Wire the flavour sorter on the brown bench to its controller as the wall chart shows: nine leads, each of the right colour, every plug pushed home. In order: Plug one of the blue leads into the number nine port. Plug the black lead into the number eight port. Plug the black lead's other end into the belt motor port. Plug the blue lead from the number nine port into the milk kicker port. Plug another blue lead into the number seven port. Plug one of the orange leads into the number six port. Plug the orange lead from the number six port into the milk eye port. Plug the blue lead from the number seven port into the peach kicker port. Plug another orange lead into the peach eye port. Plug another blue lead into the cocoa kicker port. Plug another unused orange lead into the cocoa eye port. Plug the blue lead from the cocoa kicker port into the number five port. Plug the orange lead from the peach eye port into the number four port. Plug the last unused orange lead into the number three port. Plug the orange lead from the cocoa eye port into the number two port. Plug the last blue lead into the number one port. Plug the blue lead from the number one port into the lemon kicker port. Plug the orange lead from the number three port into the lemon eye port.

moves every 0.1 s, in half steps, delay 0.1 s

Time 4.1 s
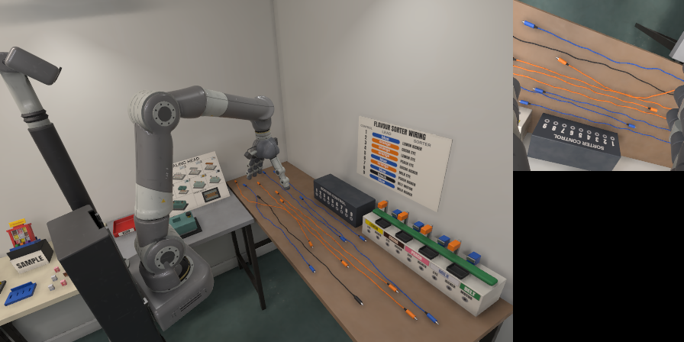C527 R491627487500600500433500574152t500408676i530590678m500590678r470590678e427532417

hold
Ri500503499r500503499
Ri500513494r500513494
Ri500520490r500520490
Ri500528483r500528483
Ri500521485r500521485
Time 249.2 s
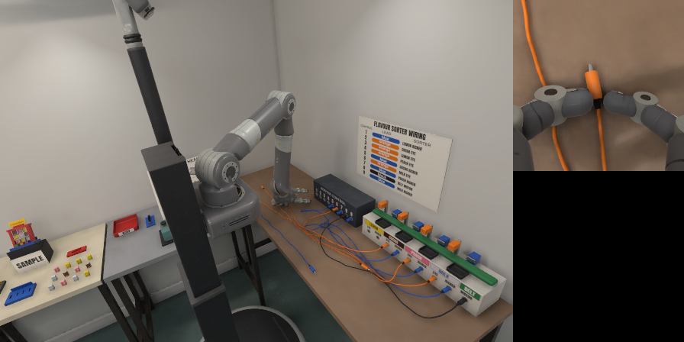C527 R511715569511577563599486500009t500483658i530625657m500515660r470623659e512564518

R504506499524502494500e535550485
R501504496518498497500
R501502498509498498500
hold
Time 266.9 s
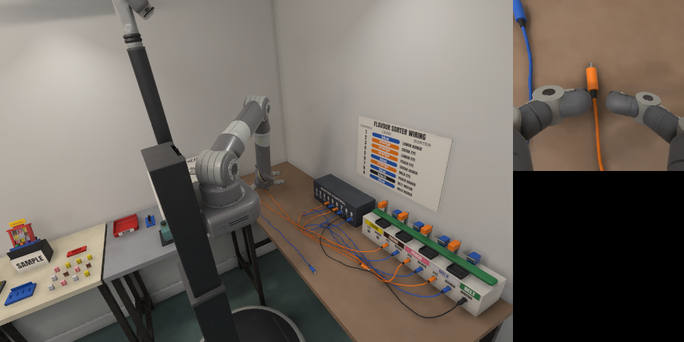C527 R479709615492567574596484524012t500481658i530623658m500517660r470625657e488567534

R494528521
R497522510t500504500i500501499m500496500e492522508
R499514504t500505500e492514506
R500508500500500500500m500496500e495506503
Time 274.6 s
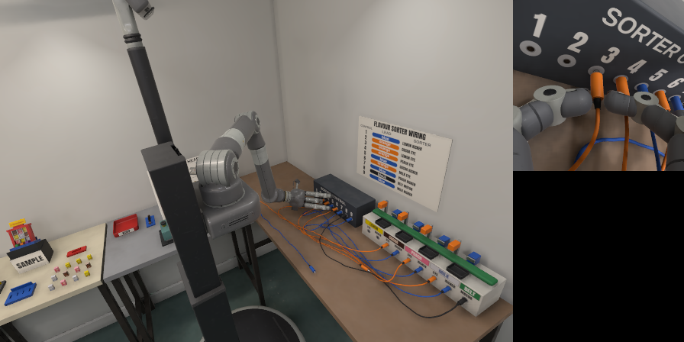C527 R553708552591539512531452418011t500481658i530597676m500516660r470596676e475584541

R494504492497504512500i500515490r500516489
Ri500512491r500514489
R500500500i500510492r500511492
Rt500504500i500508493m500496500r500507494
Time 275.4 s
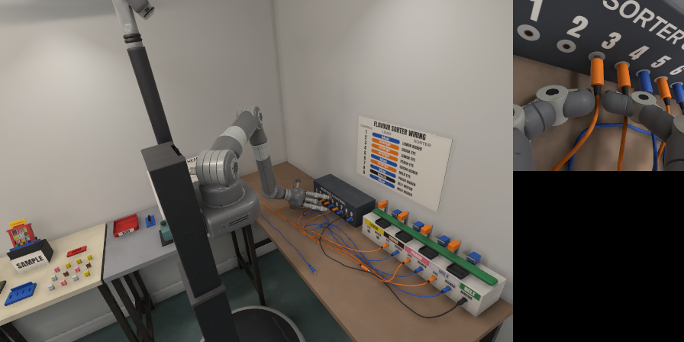C527 R551709550588547508533453418004t500485658i530623659m500512660r470620661e478579540

Rt500504500i500502498m500495500
Rt500499500m500494500
Rt500500499m500498498
Rt500503498i500501499m500495497r500503497
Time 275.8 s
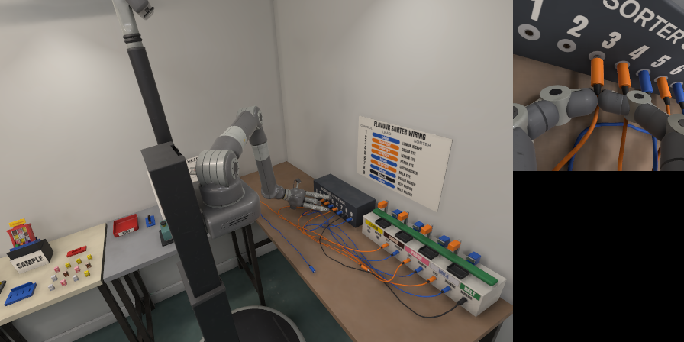C527 R551709550588547508533453418000t500486659i530622659m500509662r470620661e478579540

Rt500505498i500498501m500494496r500500499
R502500501500502500500t500505498i500496503m500493496r500498502
Rt500505498i500495504m500492496r500497502
Rt500506497i500497502m500491495r500497502
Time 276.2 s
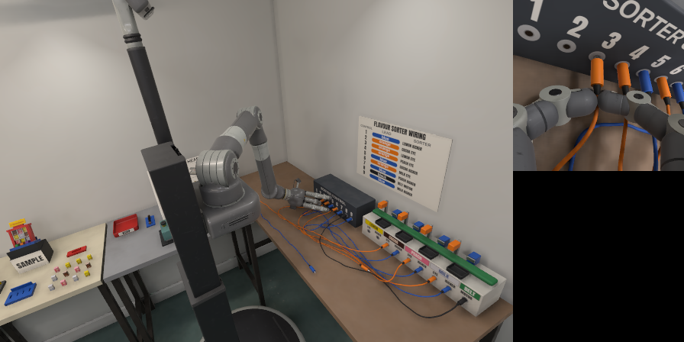C527 R551709550588547508532453418000t500486658i530615665m500509661r470616664e478579540

R504496499i500498501r500496503
R506494500t500507496i500498501m500490494r500498501
R512494503i500499500r500499500
R519496505
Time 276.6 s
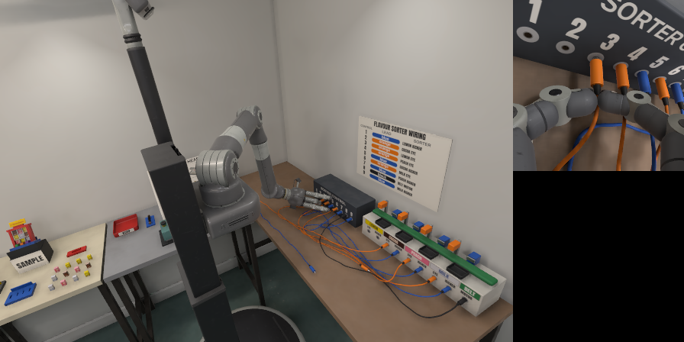C527 R551709550588547508532453418000t500487658i530606671m500509661r470608670e478579540

R523498506i500503498r500502499
R525498507
R519498505
hold
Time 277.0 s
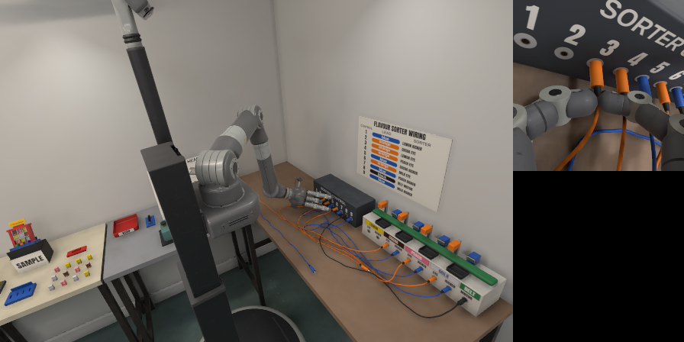C527 R553709551588547508532453418000t500486658i530604673m500510660r470607671e479579540

R517498505
hold
R516498502i500505497
R508498500t500504498i500509494m500494497r500505497
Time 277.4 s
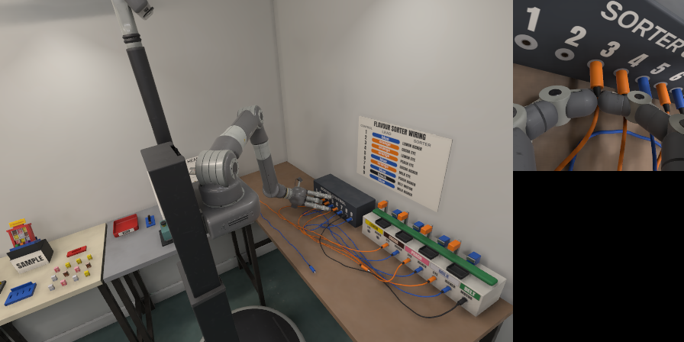C527 R553709551588547508532453418000t500486658i530605672m500509660r470608671e479579540

R500500500t500499499m500502499r500509493
R496498499t500495500i500512491m500507500r500515488
R490494497t500494501m500508501
R484482500499498502500t500495501r500509492
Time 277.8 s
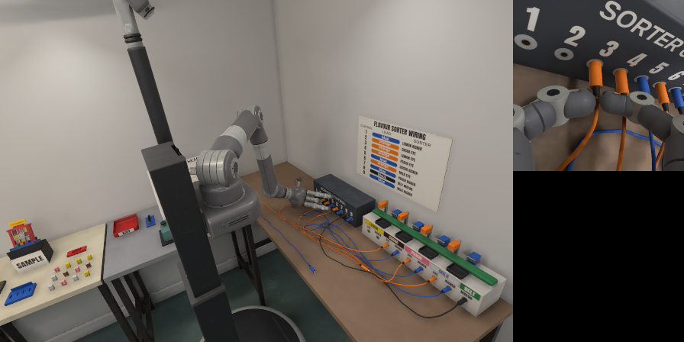C527 R553708550588546507532453418006t500484657i530616664m500513659r470619662e479578540

R476466504499494504500t500498500i500505495
R469454506495486511500i500505495m500501500r500502498
R465446507493478517500
R460444510493474519500i500503497
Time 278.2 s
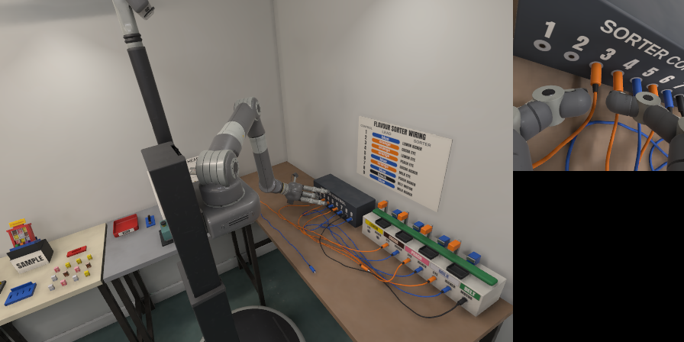C527 R546700552584552513541453422013t500481657i530619662m500517660r470624657e477569539

R453448514493470519500i500506495
R445454518491468518500e511418460
R443460519491468516500i500505496
R440468521492468514500i500503497
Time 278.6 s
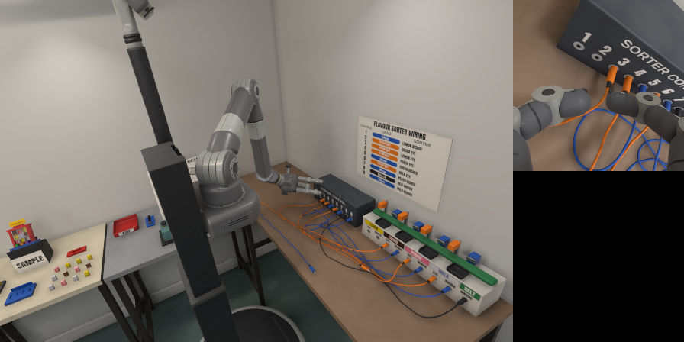C527 R535690555572564528563455437013t500481658i530623659m500517660r470625657e479549531

R437478524492468514500
R435486525494466513500
R434492527496466513500
R435498525497466512500
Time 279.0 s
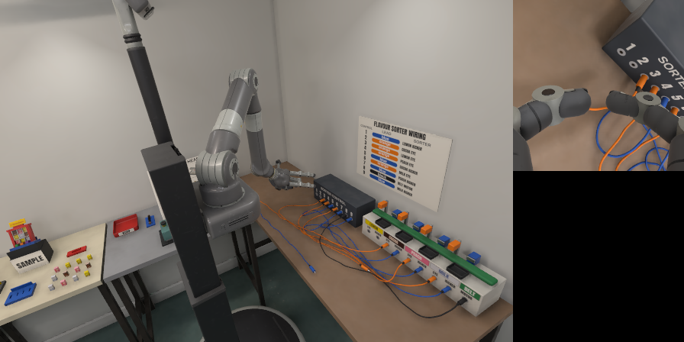C527 R520685561557572540581460457013t500481658i530625657m500517660r470625657e479538524

R436502528497464510500
R436508528497464510500
R438512528499464510500
R440516529501464511500
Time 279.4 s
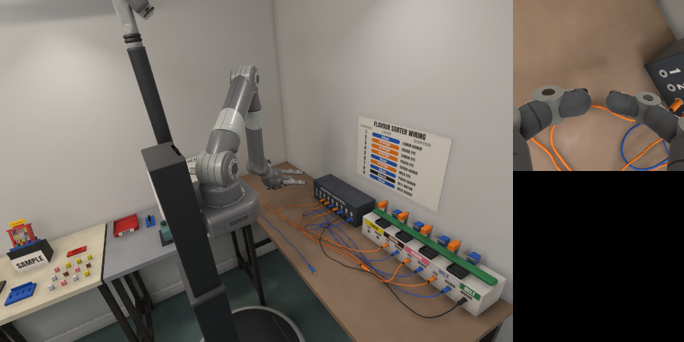C527 R506686567540576551592465481013t500481658i530625657m500517660r470625657e480535522

R441518527501464511500
R442520527504464509500
R444522528506464510500
R446524529505464512500
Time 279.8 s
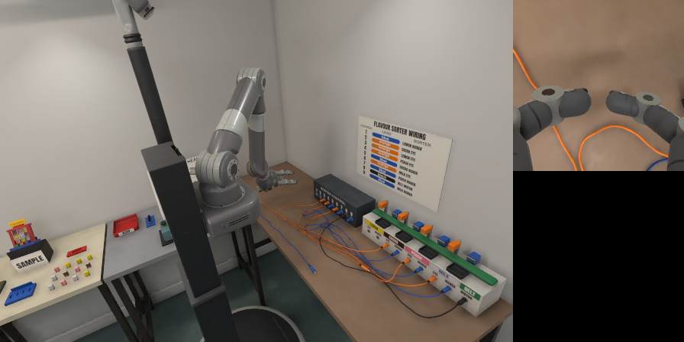C527 R492690573520577560595471506013t500481658i530625657m500517660r470625657e486538521

R449526527507464512500
R449528527509464513500
R451528528509466513500
R455530529509466513500e551554498
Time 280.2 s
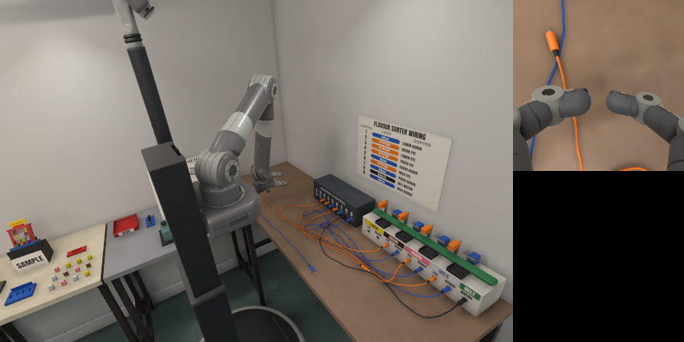C527 R480696580497575566592477531013t500481658i530625657m500517660r470625657e496546521

R455532527511466513500e553562496
R461536527510468515500e556568493
R470534527510472515500
R485522517506482510500
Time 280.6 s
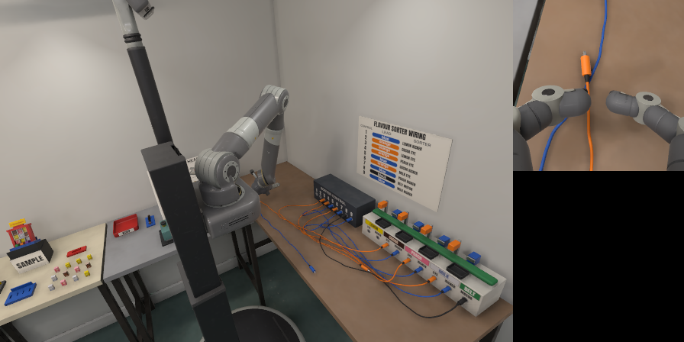C527 R470703586473569567584483551013t500481658i530625657m500517660r470625657e506558521

R495508505
hold
hold
hold
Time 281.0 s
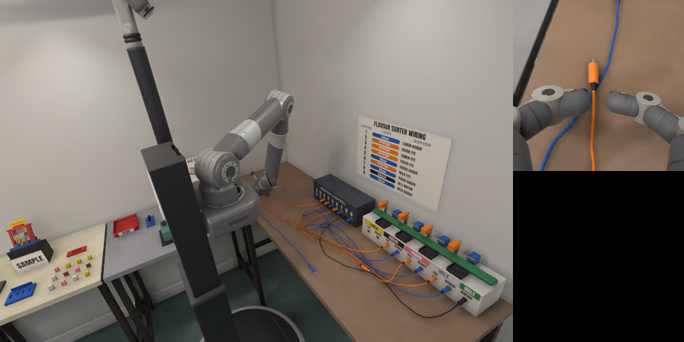C527 R469705587468567567582484555013t500481658i530625657m500517660r470625657e511564520

hold
R490510514502502501500
R480520528500504500500
R474524532500506500500
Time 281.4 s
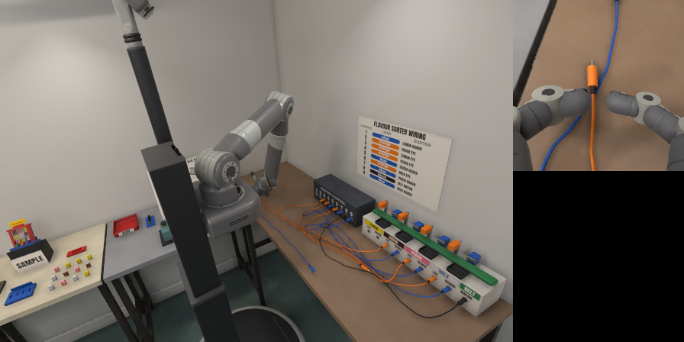C527 R467706589468567568583484554013t500481658i530625657m500517660r470625657e510565520

R476522533501506498500
R475522530500506500500
R477522529500506500500
R484524520
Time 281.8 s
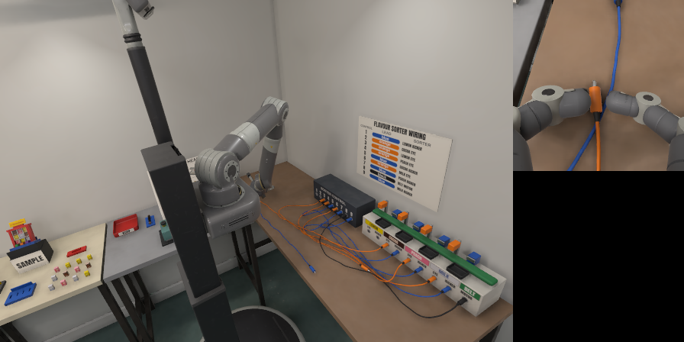C527 R462711596471567569585485551013t500481658i530625657m500517660r470625657e505571526

R493522510
R499514502
R503508497
R507502491e500500500
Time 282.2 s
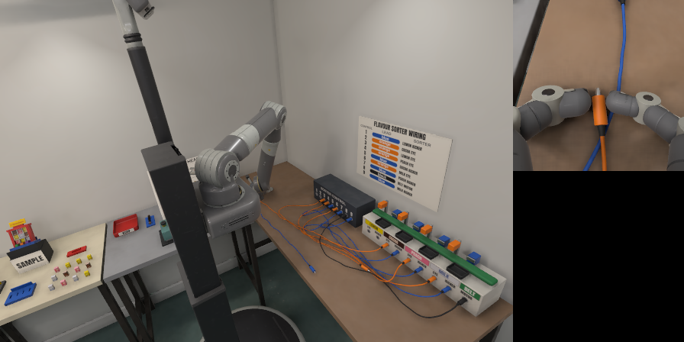C527 R460715599472567569585484550013t500481658i530625657m500517660r470625657e503576528

R513500483e505496495
R516498480
R516500482t500504500m500496500
R509500490t500505500m500495500
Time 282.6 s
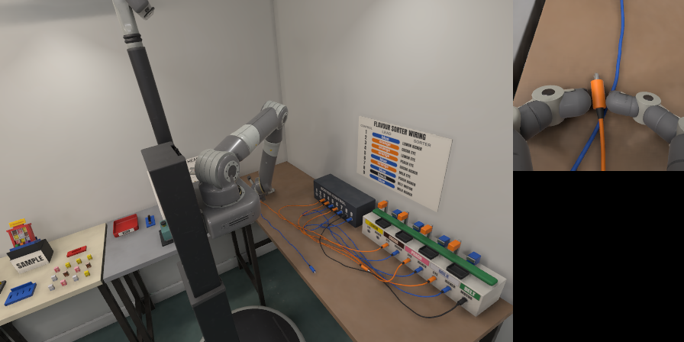C527 R463715595472567569585484550013t500481658i530625657m500517660r470625657e505575527

R503502497m500495500
Rt500504500m500495500
R502502501t500499500m500498499
Rt500502498i500496503m500494496r500496503
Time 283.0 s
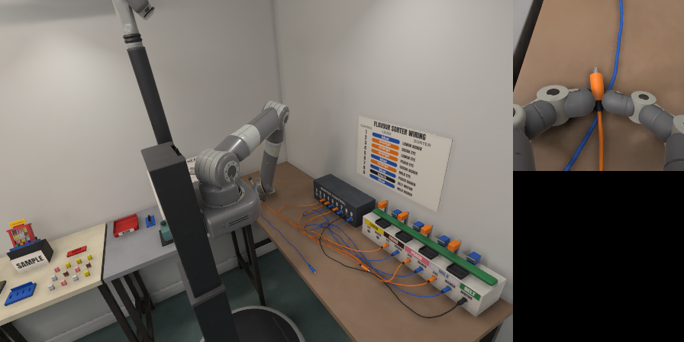C527 R464716594472567569585484550005t500485658i530625657m500513661r470625657e506575526

Rt500504497i500493506m500491494r500493506
Rt500506496i500493506m500490494r500493506
Rt500507496i500492506m500489494r500492506
Ri500492506r500492506
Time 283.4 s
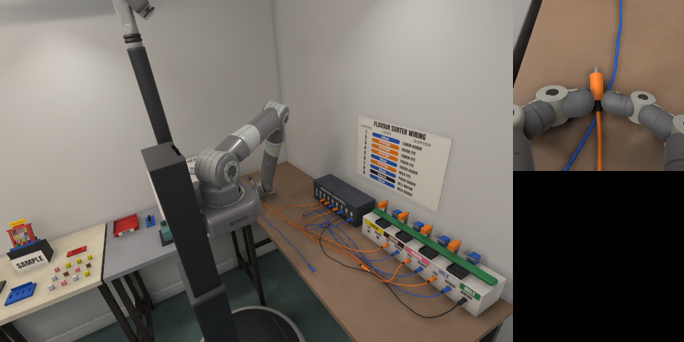C527 R464716594472567569585484550005t500484658i530618662m500513660r470618662e506575526

Ri500492506r500492506
R500498500i500492505r500492505
R498492499i500492505r500492505
R498484499i500492505r500492505
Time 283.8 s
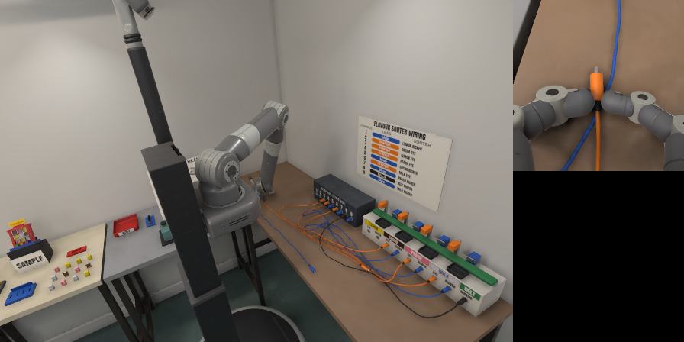C527 R465715594472567569585484550005t500484658i530608669m500513660r470612666e506575527

R500478500i500492505r500492505
R500476500i500493504r500492505
R500482500i500496502r500492505
Rr500491504
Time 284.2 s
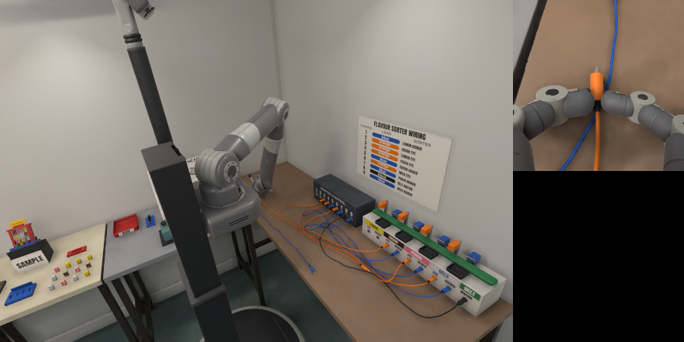C527 R464711594472567569585484550005t500484658i530599675m500512660r470603672e506571525

Ri500498500m500490495r500494503
hold
R500498500i500497501r500498501
R500490500
R502480501
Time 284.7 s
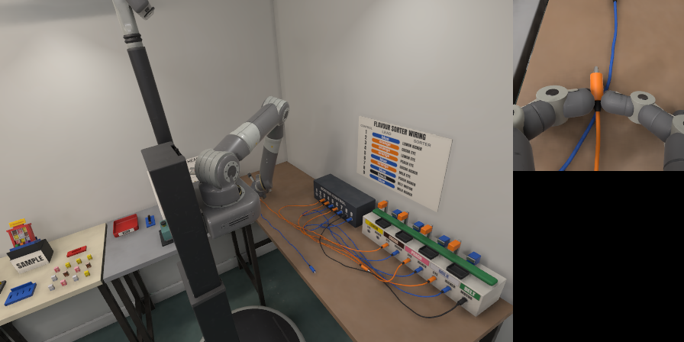C527 R464711594472567569585484550005t500484658i530596675m500513660r470595676e506570525

R507466496497506497500
R513456489493512494500e469438500
R523456484490522493500e453428504
R533460478488530490500
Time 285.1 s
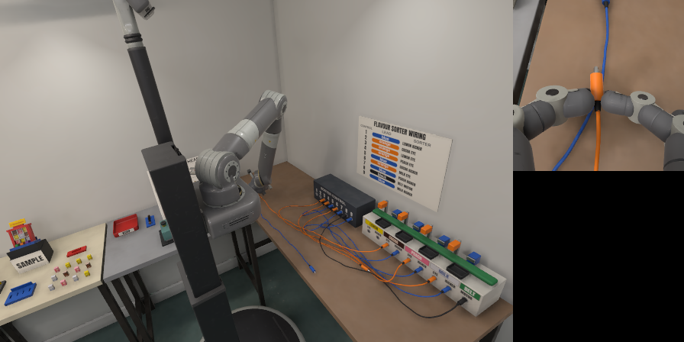C527 R466704593476569569587484546005t500484658i530595676m500512660r470594676e503562524

R541468474487532488500
R543472473486534490500
R547476472486536490500
R550480468486536490500
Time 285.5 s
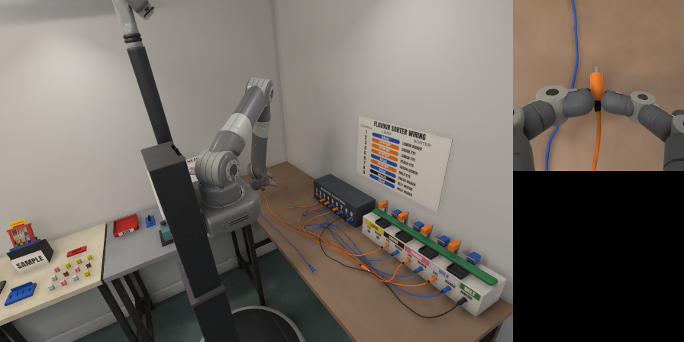C527 R475696588497576565595481526005t500484658i530595676m500512660r470594676e492548525

R550482468488536490500
R554484470490536491500
R555486468490536493500
R557488466490536493500
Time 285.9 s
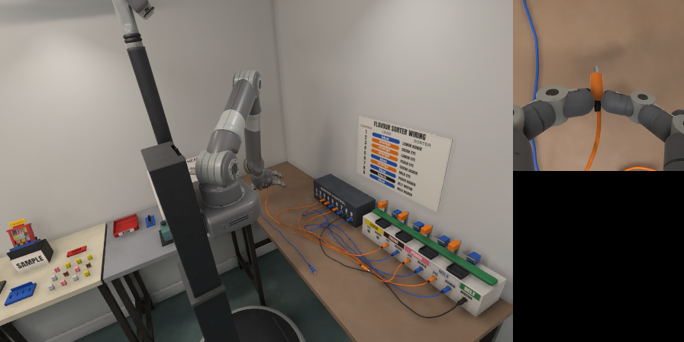C527 R487692581518581556597477503005t500484658i530595676m500512660r470594676e481539524

R557490466492538492500
R559492469492538492500e441492510
R561494469494538492500
R561496467496538491500
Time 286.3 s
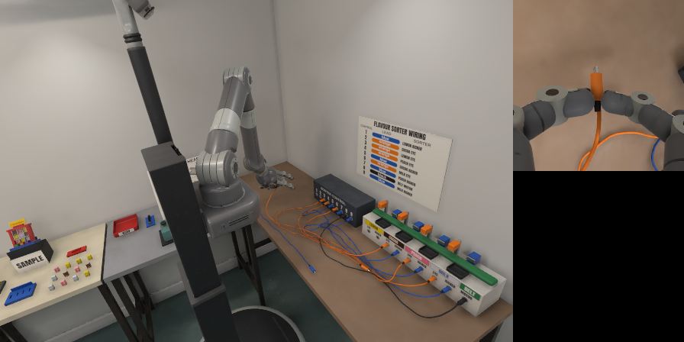C527 R500690573536583543593472478005t500484658i530595676m500512660r470594676e471536525

R564500466496538491500
R564504466497536489500
R565506468499536489500
R566508471499536487500
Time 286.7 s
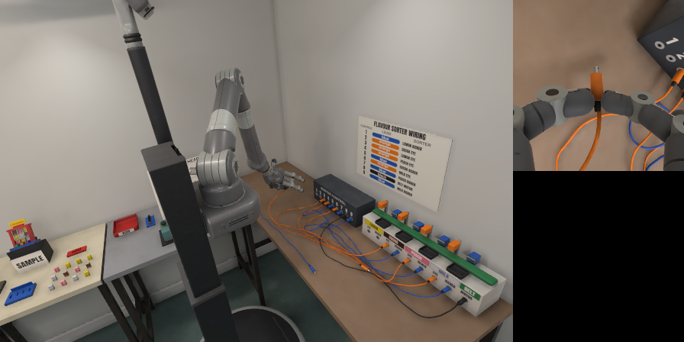C527 R514690566551581530582466454005t500484658i530595676m500512660r470594676e464537528

R566516471500536485500
R566522473502536486500
R565528477502536484500
R564534480503534482500
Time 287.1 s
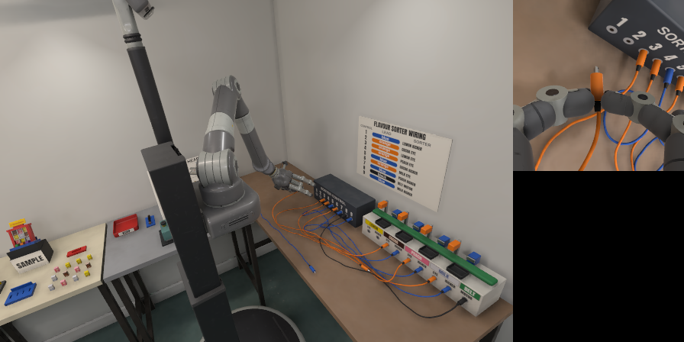C527 R528693559564576515563460433005t500484658i530595676m500512660r470594676e459546533

R555544490501532482500
R547550496501530482500
R535550500501526482500
R524542503502520486500
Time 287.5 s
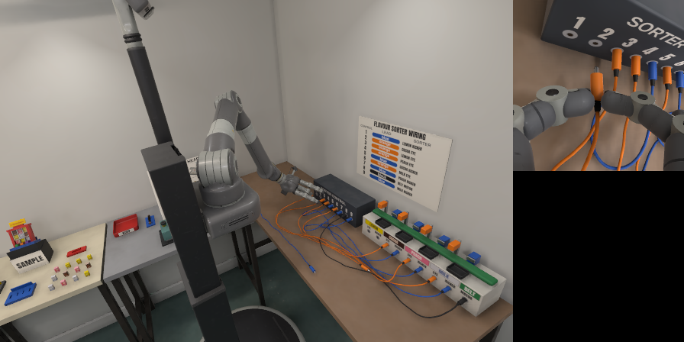C527 R541701557575567499539455420005t500484658i530595676m500512660r470594676e458563540

R512524503500510492500
R504508501
hold
hold
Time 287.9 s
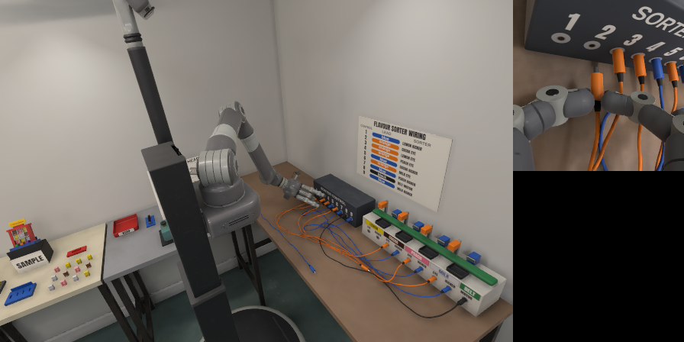C527 R544707557579561491528452417005t500484658i530595676m500512660r470594676e459573543

R507500506502500499500
R513500512503502497500
R517502513502504494500
R518502511502502494500
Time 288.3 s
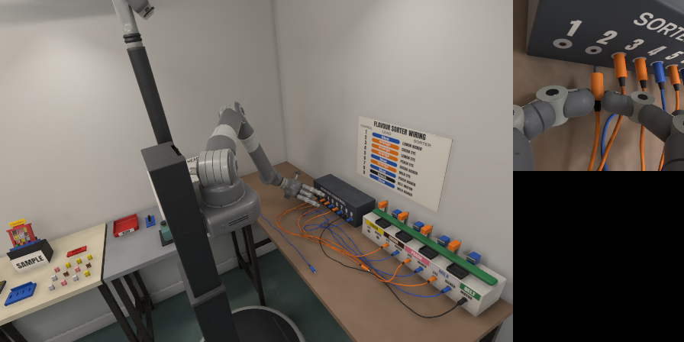C527 R546707558579560492527453416005t500484658i530595676m500512660r470594676e460574543

R514500508
R509498505
R507500504
R508502502501500498500
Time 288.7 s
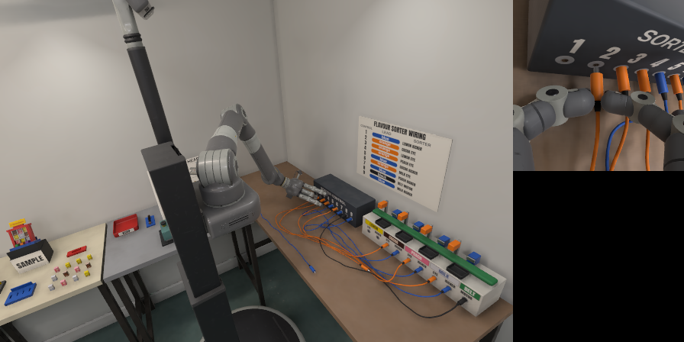C527 R549707560581558491525453415005t500484658i530595676m500512660r470594676e461576543

R504502499503494488500
R503500497506486479500
R501500496507482475500
R501500498508482473500
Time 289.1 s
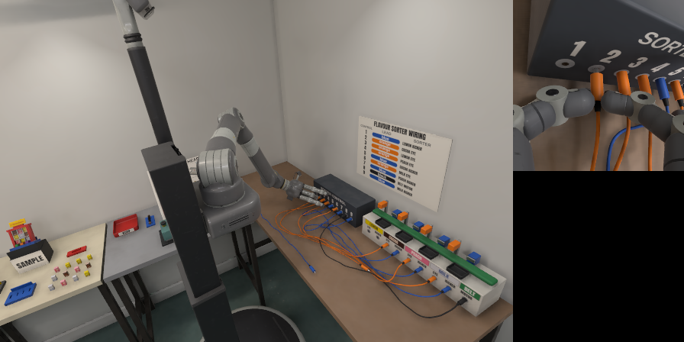C527 R550708560585552497525453415005t500484658i530595676m500513660r470594676e454582544

R501502496508482473500
R501502496509482476500
R502500499506488485500
R506500502
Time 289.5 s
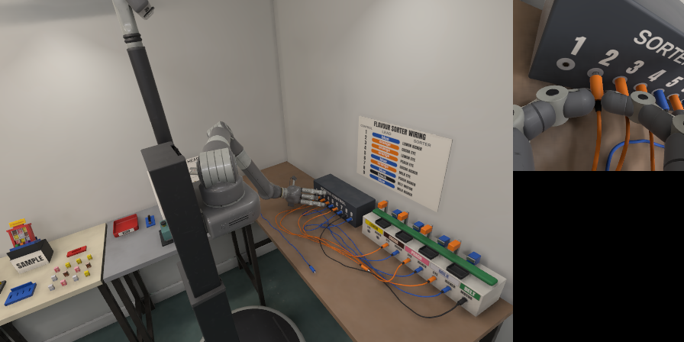C527 R550707560593534512528453416005t500484658i530595676m500513660r470594676e440596544

R508500502
R508500502
hold
hold
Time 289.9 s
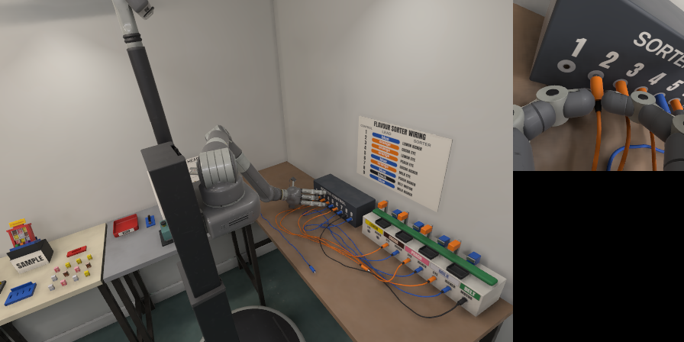C527 R550707560594532514528453416005t500484658i530595676m500513660r470594676e439598543

hold
Rt500504498m500495498
R502500499t500500501m500499500
Rt500498500m500501500
